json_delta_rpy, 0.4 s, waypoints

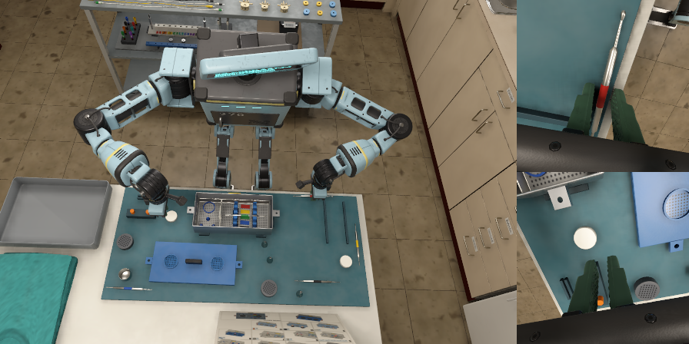R 491 -271 164, 1 0 -100, 100 0 1, 12. L 342 296 24, -1 -2 -100, -100 -2 1, 21. Base. Camera 976 4 1358, -48 4 -88, -2 100 5

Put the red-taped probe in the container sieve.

{"right": {"position": {"x": 0.1, "y": -0.1, "z": 0.0}}, "left": {"position": {"x": -0.2, "y": -0.1, "z": -0.8}, "rotation": {"roll": 0.0, "pitch": -0.1, "yaw": 0.0}, "grip": 0.00}, "base": {"forward": 0.2, "left": 0.1, "turn_left": 0.0}}
